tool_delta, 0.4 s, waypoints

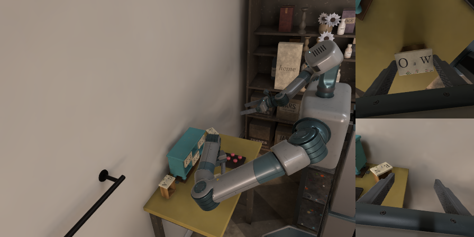R 350 971 1573, -79 44 43, 48 0 88, 98. L 86 1095 1077, 0 100 -1, 96 0 29, 87. Base. Camera 1199, -6 53 84, 99 11 0

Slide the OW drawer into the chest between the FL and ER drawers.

R500500499500501500500 L529509480506519504490 B500500500
